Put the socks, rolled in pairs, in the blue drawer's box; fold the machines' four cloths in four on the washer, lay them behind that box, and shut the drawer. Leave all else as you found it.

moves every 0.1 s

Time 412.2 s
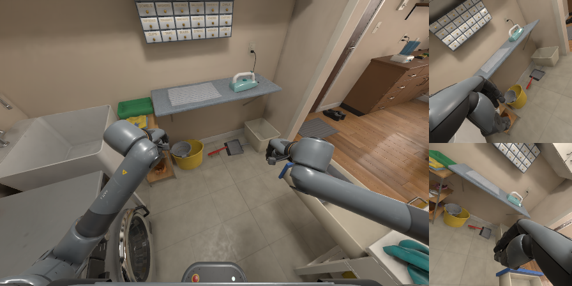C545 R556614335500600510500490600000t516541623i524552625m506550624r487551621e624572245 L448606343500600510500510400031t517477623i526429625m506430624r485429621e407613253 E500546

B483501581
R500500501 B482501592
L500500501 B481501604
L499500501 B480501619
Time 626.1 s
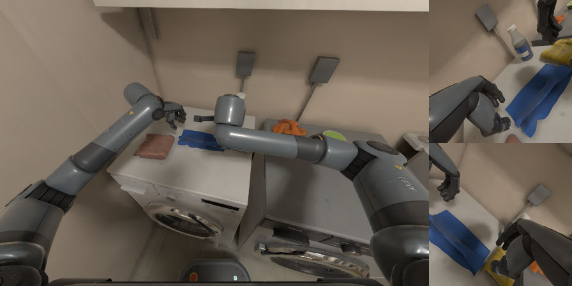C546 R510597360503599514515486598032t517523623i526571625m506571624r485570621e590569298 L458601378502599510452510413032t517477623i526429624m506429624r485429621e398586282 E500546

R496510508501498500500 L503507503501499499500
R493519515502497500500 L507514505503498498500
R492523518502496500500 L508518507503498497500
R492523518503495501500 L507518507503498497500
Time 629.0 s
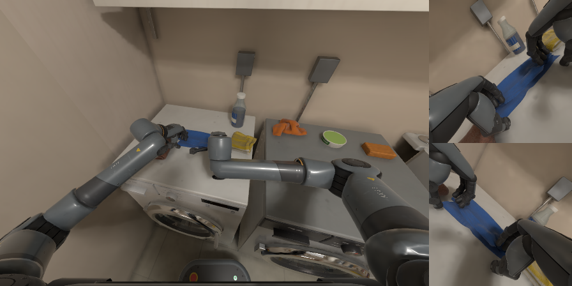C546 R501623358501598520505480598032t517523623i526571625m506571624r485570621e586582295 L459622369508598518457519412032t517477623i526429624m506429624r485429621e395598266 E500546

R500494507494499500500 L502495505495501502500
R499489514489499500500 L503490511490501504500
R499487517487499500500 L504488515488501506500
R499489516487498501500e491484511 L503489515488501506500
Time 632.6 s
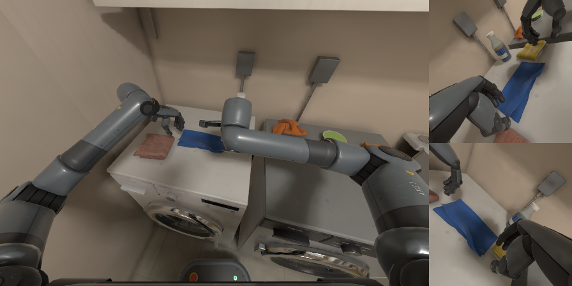C546 R512602351500600500510500599032t517523623i526571625m506571624r485570621e594570295 L455603369500600500432500427032t517477623i526429624m506429624r485429621e395584280 E500546

hold
hold
L506505504501493499500
L512511510501486499500
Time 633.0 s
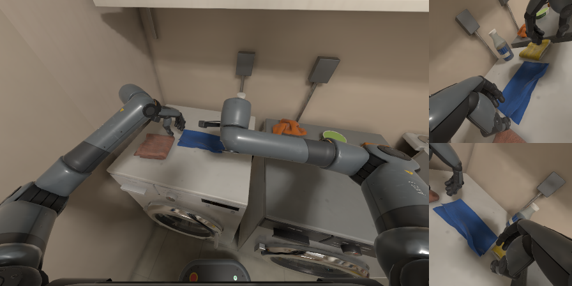C546 R512602351500600500510500599032t517523623i526571625m506571624r485570621e594570295 L457605371500600501437501422032t517477623i526429624m506429624r485429621e395585280 E500546

L514513513501484499500
L513513513502484500500
L513513512502484500500
L513512512502484499500
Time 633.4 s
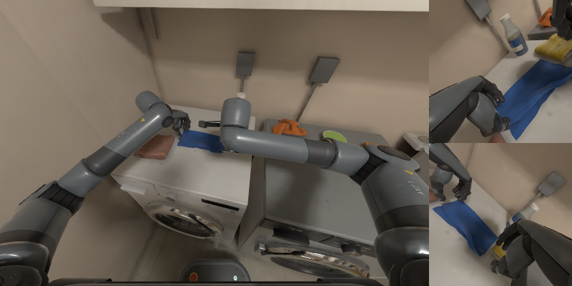C546 R512602351500600500510500599032t517523623i526571625m506571624r485570621e594570295 L463610376501600503458503409032t517477623i526429624m506429624r485429621e401589282 E500546

L513512512502484499500
L513513512502485500500
L510515510501490500500
L506516507
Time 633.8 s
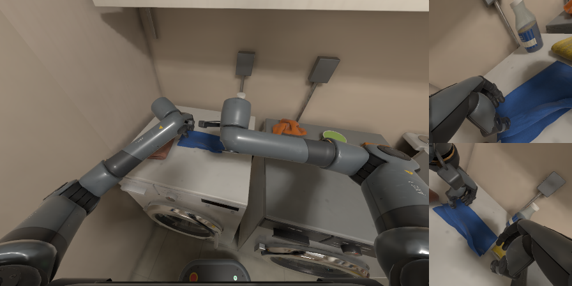C546 R511602351500600500510500599032t517523623i526571625m506571624r485570621e594570295 L468617381501600504476504403032t517477623i526429624m506429624r485429621e408592285 E500546

L505516506
L504516505
L503512503
L501509501
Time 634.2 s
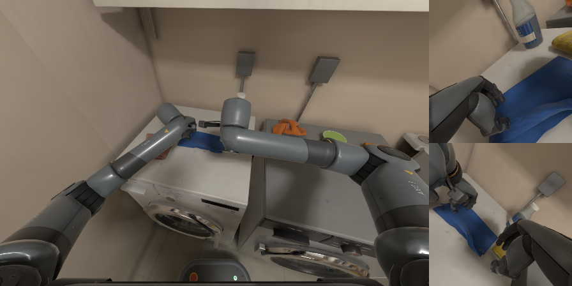C546 R512602351500600500510500600032t517523623i526571625m506571624r485570621e594570295 L469623383501600504475504403032t517477623i526429624m506429624r485429621e410594285 E500546

L500507500
L500506499i500499500r500502500
L500505499t500496500i500502500m500501500r500505500
Lt500492499i500504499m500502499
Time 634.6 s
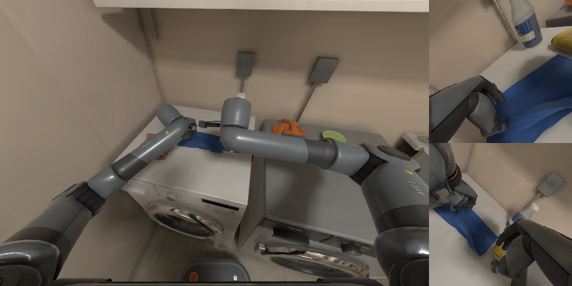C545 R512602351500600500510500600032t517523623i526571625m506571624r485570621e594570295 L469624383501600505475505403031t517476623i526429624m506429624r485431621e411595286 E500546

Lt501491498i500505499m500503499
Lt501492499r500502500
Lt501498500i500501500
Lt500502501r500502500
R500500501 Lt500503501i500499501m500500501
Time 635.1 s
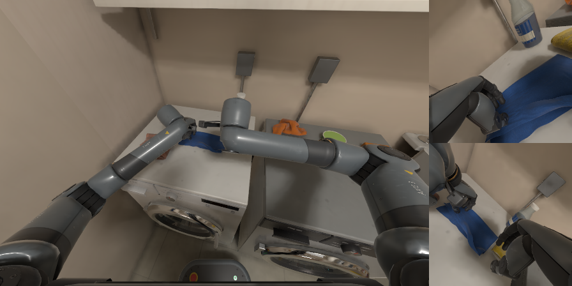C545 R512602351500600500510500599032t517523623i526571625m506571624r485570621e594570295 L469624383501600505475505403019t517469622i525433624m506432623r486435621e411595285 E500546

Lt500504501
L499503499t500505502i500498501m500499501r500499500
L499503498t500506501r500496500
L499503497t500512501i501493500m500493500r499490500
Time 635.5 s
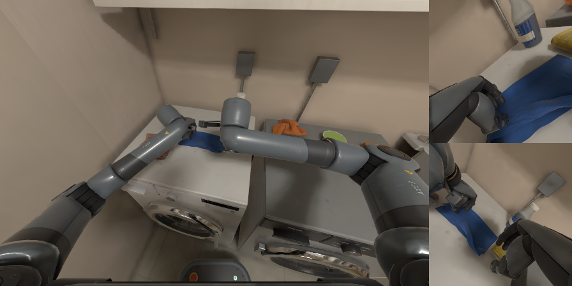C546 R512602351500600500510500599032t517523623i526571625m506571624r485570621e594570295 L469624383501600505475505403022t517470622i525432625m506432624r486435621e410595285 E500546

L499503497t500507501i500499500m500499500r500495500
L498503497t500512501i501494500m500493500r499493500
L498503497i500499500m500498500r500498500
L499504496t499516501i501493500m500493500r499493500
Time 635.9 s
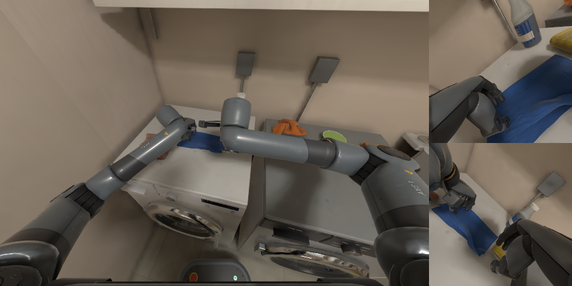C546 R512602351500600500510500600032t517523623i526571625m506571624r485570621e594570295 L469624382501600505475505403035t517478623i526426625m506426624r485426621e410595284 E500546

L499504496t499511501i500499500m500499500r500499500
L498504497t500516501i501493500m500494500r499494500
L498504497t500511501i500496500m500499500r500499500
L498504497t500514500i501493500m500494500r499493500
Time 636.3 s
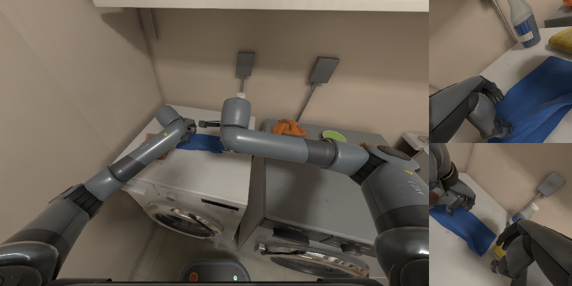C546 R512602351500600500510500600032t517523623i526571625m506571624r485570621e594570295 L469623381501600505475505403051t517489624i526421625m506421624r485422621e409595284 E500546

L498505496t500509499i500498500m500498500r500497500
L498505496t501513498i501493500m500492500r499492500
L498504497t501509499i500496500m500495500r500496500
L499504497t501510499i501493500m500492500r499493500
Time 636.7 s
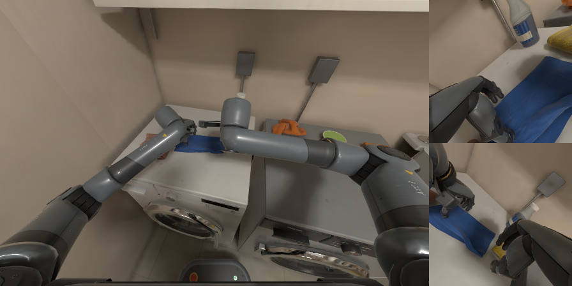C546 R512602351500600500510500600032t517523623i526571625m506571624r485570621e594570295 L468624380501600504475504403068t517500623i527415625m506415624r484415621e408596283 E500546

L499504497
L499503497t501506500i501494500m500495500r499494500
L498503496t501503500m500496500
Lt501503500i500495500m500496500r500495500
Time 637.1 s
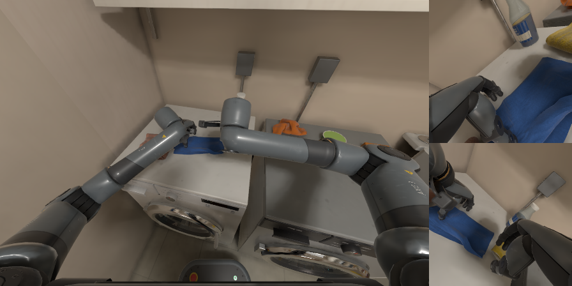C546 R512602351500600500510500599032t517523623i526571625m506571624r485570621e594570295 L468624378501600504475504403081t517507622i528409625m506409624r483409621e408596282 E500546

L499503497m500496500
L499503497i500496500m500496500r500496500
L498503496t500500501
Lt500502500i500496500m500496500r500496500
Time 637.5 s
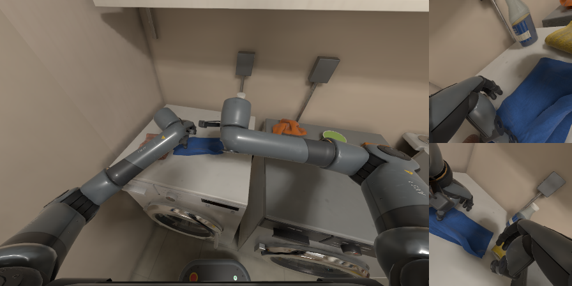C546 R512602351500600500510500599032t517523623i526571625m506571624r485570621e594570295 L468624377501600504475504403087t517508622i528405625m506404625r483405621e407596281 E500546

L499503497t500501501
L499503497
Lt500500501r500499500
Lt500499500
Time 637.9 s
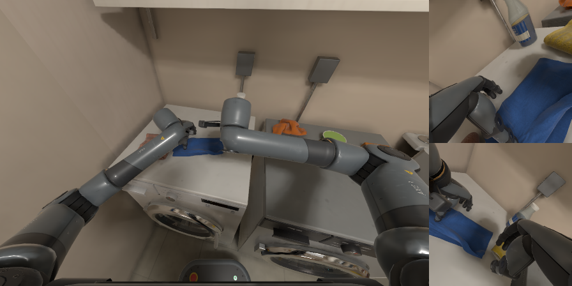C546 R512602351500600500510500599032t517523623i526571625m506571624r485570621e594570295 L468624377501600504475504403090t517509623i528402625m506402625r483402621e407596281 E500546

Lt500498500
Lt500497500
L499503500t500499500i500502500m500502500r500502500
L499502501502500499500t500494501
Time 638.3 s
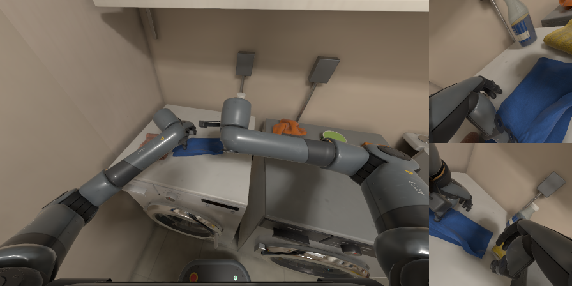C546 R512602351500600500510500599032t517523623i526571625m506571624r485570621e594570295 L468624377501600504475504403090t517509623i528402625m506402625r483402621e407596281 E500546

L500501502504500499500t500492502i500503500r501506500
L500500502505500499500t500495501i500501500m500501500r500501500
L500501502506500499500t500493501i500504500m500505500r500504500
L500501503505500499500i500505500r500503500
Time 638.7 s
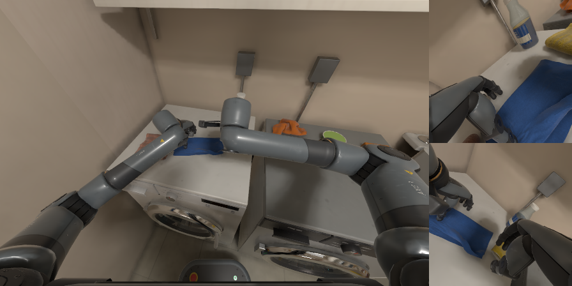C546 R512602351500600500510500600032t517523623i526571625m506571624r485570621e594570295 L468623378502599510475510404086t516507623i528405625m506405625r483405621e406598280 E500546

L500502503504500499500t501492501m500505500r500505500
L500503504503500499500i500504500m500504500r500504500
L500503504t501492500i500504500m500505500r500505500
L500504504t501488500i500505500m500505500
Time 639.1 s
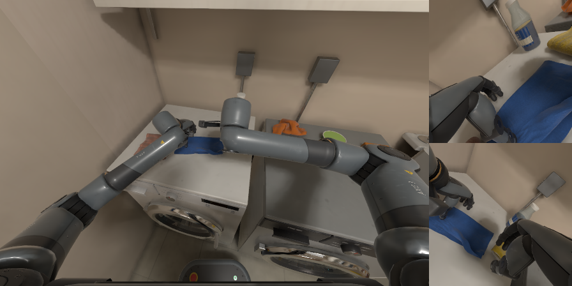C545 R512602351500600500510500599032t517523623i526571625m506571624r485570621e594570295 L468622379503599513476513404076t516503623i527411625m506411625r484411621e406598279 E500546

L500504503t501492501m500502500r500505500
L500504503t500497501i500501500m500501500r500501500
L500504504t500494500i500505500m500505500r500505500
L500505504t500490500
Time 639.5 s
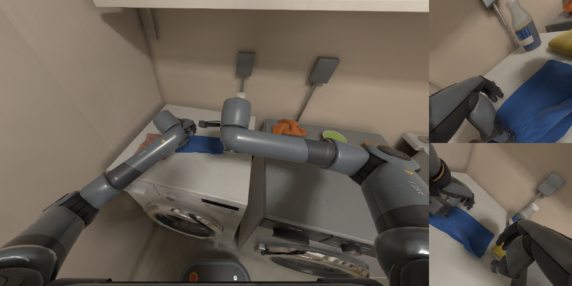C545 R512602351500600500510500599032t517523623i526571625m506571624r485570621e594570295 L468622380503599513476514404069t516500624i527414625m506413625r484415621e407598280 E500546

L501505504t501488500i500505500m500505500r500505500
L501505504t501488500i500505500m500505500r500504500
L500504504t501493501i500504500m500503500r501506500
L500504503t501499500i500501500m500501500r500501500
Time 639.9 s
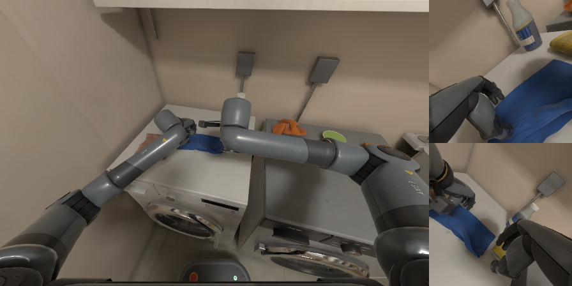C545 R512602351500600500510500599032t517523623i526571625m506571624r485570621e594570295 L469623381503599513476514404051t516489623i526421625m506421625r485421621e408597281 E500546

L500505504t500496500i500505500m500505500r500505500
L500505504499500500500r500504500
L500505504497500501500t501493500i500505500m500505500r500505500e501495506
L501505504496500501500t501489500i500505500m500505500r500505500
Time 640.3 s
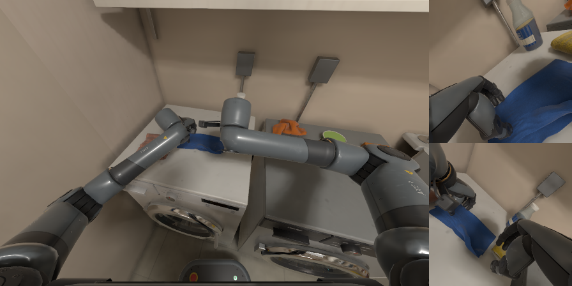C545 R512602351500600500510500599032t517523623i526571625m506571624r485570621e594570295 L469623383503599511475511404045t516487623i526426625m506425625r485426621e409596283 E500546

L500505504496500501500t501491499i500505499m500502499r500505500
L500505503496500501500t502482498i499510498m500505499r500505500
L500505502495500501500t502474494i499515496m500508498r500505500
L500505501494500501500t502478495m500508498r500505500
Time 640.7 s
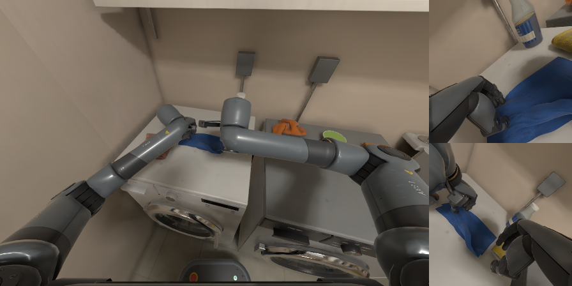C546 R512601351500600500510500599032t517523623i526571625m506571624r485570621e594570295 L469624384501600504475504403020t518470622i525436623m506431624r486432621e411594286 E500546

L500504500495500502500t501487497i499509499m500508499r501506500
L500502500497500501500t500500501i500504500m500504500r501506500
Lt499506502i500500501m500502501r501506500
L499502499499500500500t499507502i500499501m500502501r500505500
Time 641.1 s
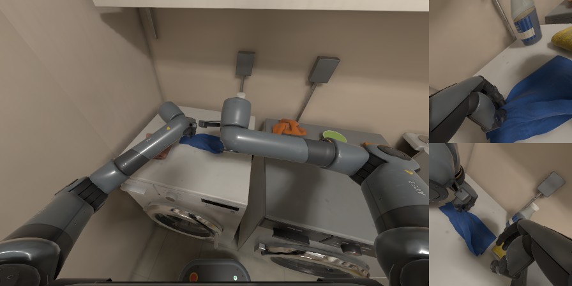C546 R512602351500600500510500599032t517523623i526571625m506571624r485570621e594570295 L469624384500600499475499403005t518462620i525442622m506437623r486439621e412593288 E500546

Lt499507502r500504500
Lt500506502i500498501m500501501
L500503500t500505502i500498501r500502500
hold
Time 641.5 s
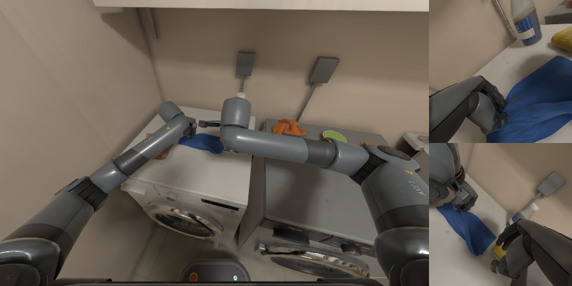C546 R512602351500600500510500599032t517523623i526571625m506571624r485570621e594570295 L469624384500600499475499403011t517468622i525441623m506439623r487443621e412593288 E500546

Lt500504501
Li500499501m500500501r500501500
hold
Lt500504501i500497501m500498501r500498500
Lt500506501i501492501m500494501r499491500
L499505499t500508501i501488501m500490501r499490500
Lt499508501i501488501m500490501r499487500
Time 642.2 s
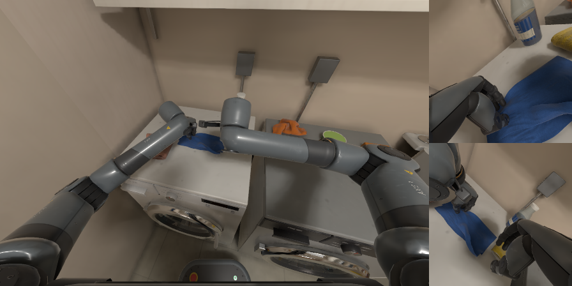C545 R512602351500600500510500599032t517523623i526571625m506571624r485570621e594570295 L470624384500600499475499403019t517472623i525437624m506436624r486437621e412593288 E500546

L499505500t499508501i501489501m500490501r499491500
Lt499506501i501491501
Lt500505500i501493500m500494500
Lt500504500
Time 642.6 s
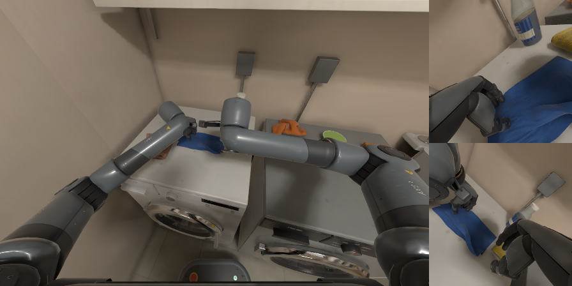C545 R512602351500600500510500599032t517523623i526571625m506571624r485570621e594570295 L469624384500600499475499403033t517478623i526429625m506428624r485429621e412593288 E500546

L499505501t500505500i501493500m500495500r500498500
L500505502t500506501i501493501m500495501r500497500
L500505502t500508501i501492501m500494501r500496500
L500505503t500508501i501492501
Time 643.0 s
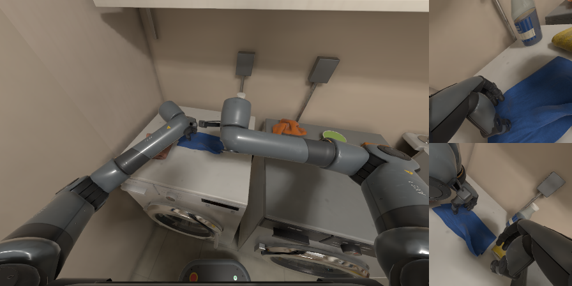C545 R512601351500600500510500599032t517523623i526571625m506571624r485570621e594570296 L470624384500600499475499403040t517482624i526425624m506424624r485426621e412593289 E500546

Lt500509500i501490500m500492501r500496500
L499505500500500500500m500494501r500498500
Lt500510499i501489499m500490500r500495500
L498505498i501493500r500497500
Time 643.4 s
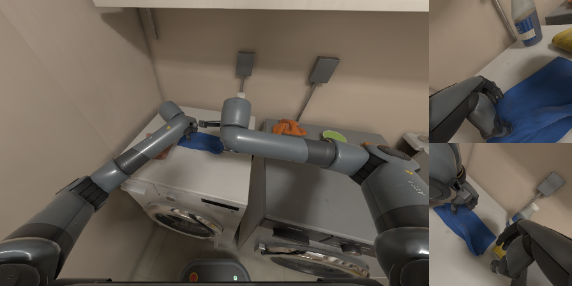C545 R512602351500600500510500600032t517523623i526571625m506571624r485570621e594570295 L470624384500600499475499403052t517487624i527416624m506420624r485422621e412593288 E500546

L498505497t500511499i501492500m500488500r499494500
L498505497m500490501
L499505497t500509500i501494500m500489501r499494500
L499505497t500508500i501494500m500489501r499494500
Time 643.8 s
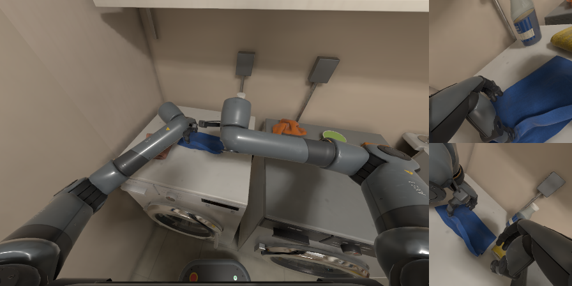C545 R512601351500600500510500600032t517523623i526571625m506571624r485570621e594570295 L469624383500600500475500403069t517496623i528410624m506413624r484417621e411593288 E500546

L499505497m500490501
L499505498499500500500m500493501
L499505499t500491501i500505501m500502501r500503500
Lt501480501i499512501m500508501
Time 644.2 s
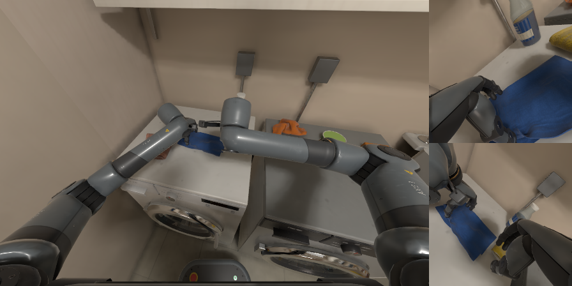C545 R512601351500600500510500599032t517523623i526571625m506571624r485570621e594570296 L469624382500600500475500403080t517502623i528405624m506406624r484411621e411594287 E500546

Lt501470499i499517500m500511500
Lt501474498i499515500m500510500
L499505499t501484497i499511499m500510499r500505500
Lt500495499i499509499m500510500r501510500
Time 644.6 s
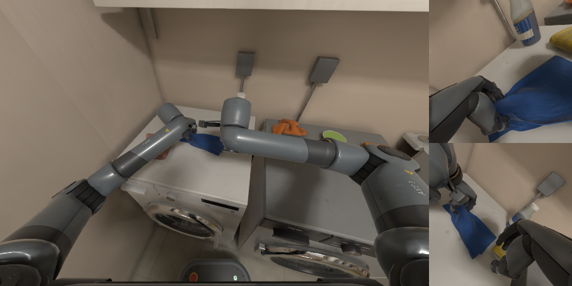C546 R512602351500600500510500599032t517523623i526571625m506571624r485570621e594570295 L469624382500600500475500403036t518472622i526421625m506418624r484416621e411594287 E500546

Lt500502500m500509500r501513500
Lt499504501r501511500
Lt499504501m500504501r501508500
Lt499503501
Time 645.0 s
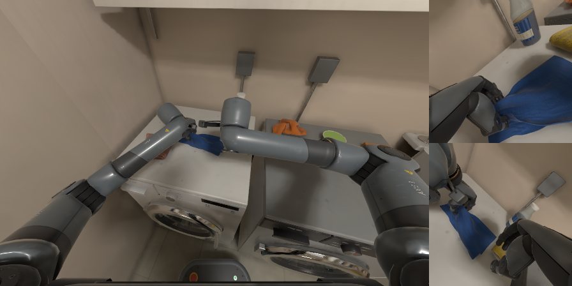C546 R512602351500600500510500599032t517523623i526571625m506571624r485570621e594570295 L469624382500600500475500403031t517474622i526427624m506427623r485429621e411594286 E500546

Li500500501
Lr500502500
Lt500501500m500501500
Lr500502500
hold
Lt500501501m500501501
hold
L499504499t500506501i500495500m500495501r499494500
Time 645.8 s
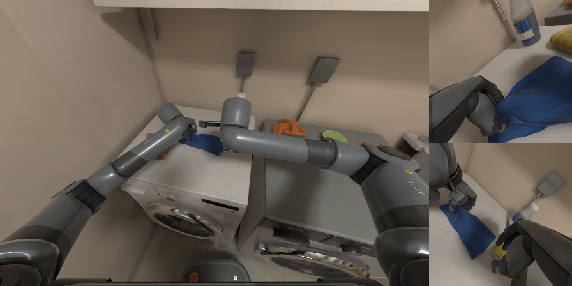C546 R512602351500600500510500599032t517523623i526571625m506571624r485570621e594570295 L469624382500600500475500403032t517477624i526428625m506429624r486433621e411594287 E500546

L499504498t500504500i500498500m500497500
L499504497500500500500t500510500i501493500m500491500r499489500
Lt500503500i500499500m500497501r500495500
L499503498t500508500i501494500m500492501r499492500
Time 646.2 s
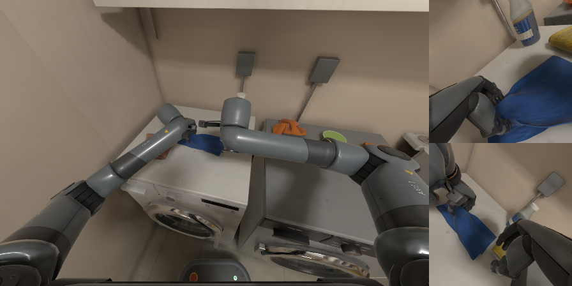C546 R512602351500600500510500599032t517523623i526571625m506571624r485570621e594570295 L469624381500600501475501403043t517483624i526423625m506423624r485424621e410594286 E500546

L498503498t500505500i500497500m500496501r500497500
L498504497t500511500i501491500m500489501r499493500
Lt500506500i500496500m500494501r500498500
L499503498t500510499i501491500m500489500r499494500
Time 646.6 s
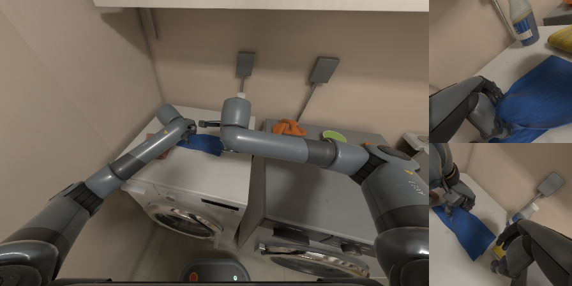C545 R512601351500600500510500599032t517523623i526571625m506571624r485570621e594570295 L469624381500600501475501403057t517490624i527417625m506417624r484418621e409594285 E500546

L499504498t500506499i501495500m500492500r500497500
L499504498t501511499i501489499m500487499r499492500
L499503498i501493499m500490500r500495500
L499503498t501512499i501488499m500485500r499491500
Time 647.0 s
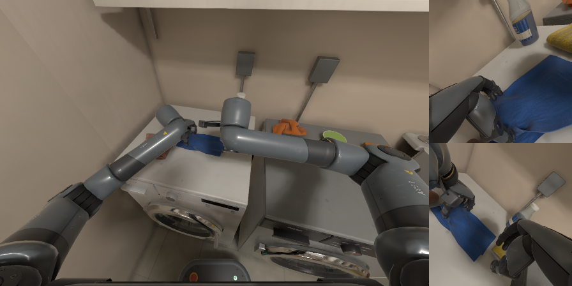C545 R512602351500600500510500599032t517523623i526571625m506571624r485570621e594570295 L468624380500600501475501403076t517500623i528407624m506407624r484411621e409595285 E500546

L499503498t500508499i500496500m500490500r500495500
L499503498t500511499i500496501m500486500r499491500
Li500498502m500486499r499490500
L499502499t500502501
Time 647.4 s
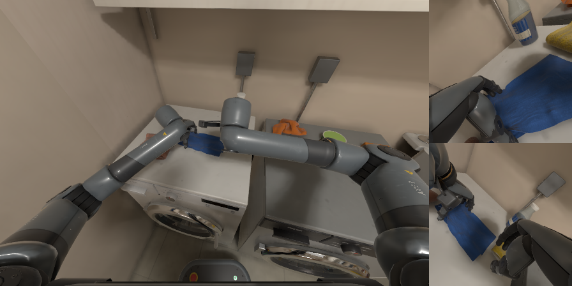C546 R512602351500600500510500599032t517523623i526571625m506571624r485570621e594570295 L468624379500600501475501403096t517512622i528400625m506393624r483401622e409595284 E500546

Lt500498501i500497500
Lm500499500
Lm500506502
Lm500509502
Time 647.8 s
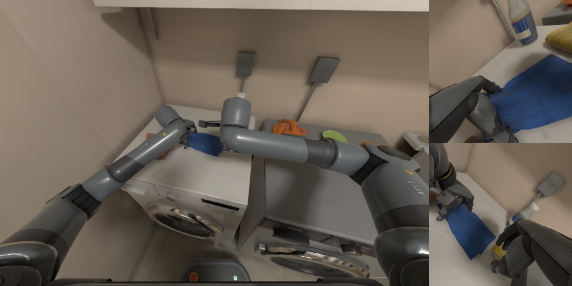C546 R512602351500600500510500599032t517523623i526571625m506571624r485570621e594570295 L468624379500600501475501403096t517510623i529396624m506388623r482397622e408595284 E500546

L500500500m500509501
L500491500i500501500m500509501
L499482500499502501500t500493501i500503501m500505501r500502499
L496477500500508500500t500492501i499508500m500506500r501507499
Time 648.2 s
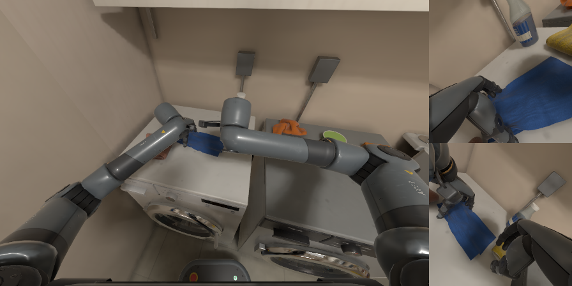C546 R512602351500600500510500599032t517523623i526571625m506571624r485570621e594570295 L468620378500600500474500403094t517508623i529398625m506398625r482398621e408593285 E500546

L494477500500514500500i499511500m500510500r501511500
L492478500499517500500t499496500m500510500r500505500
L492478500499518500500t499496500i500502500m500505500r500505500
L492479500500518500500t499500500m500500499
